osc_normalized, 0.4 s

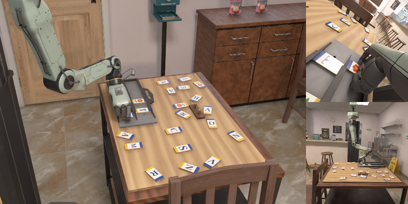R 372 255 23, 9 1 -100, 25 -97 2, 18, tips 23 30 128, 23 82 130, 8 54 76, -14 51 68. Base. Camera 470 -1107 944, 2 85 -52, 100 -1 1

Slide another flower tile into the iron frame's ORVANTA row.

[-0.037, 0.148, -0.001, 0.000, 0.000, 0.000, 0.94, 0.000, 0.000, 0.000, 0.000, 0.000, 0.000, 0.000, 0.000, 0.000, 0.000, 0.000, 0.000, 0.000, 0.000, 0.000]
